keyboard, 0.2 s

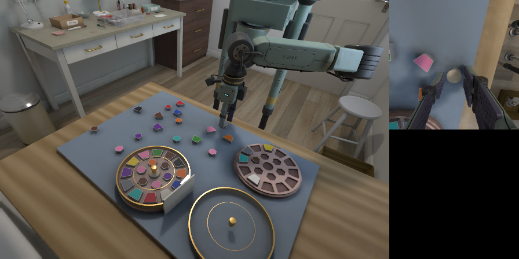R 133 433 558, 0 100 0, 47 0 88, 35. Base. Camera 1257, 4 66 75, 100 -7 0

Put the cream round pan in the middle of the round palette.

> f6
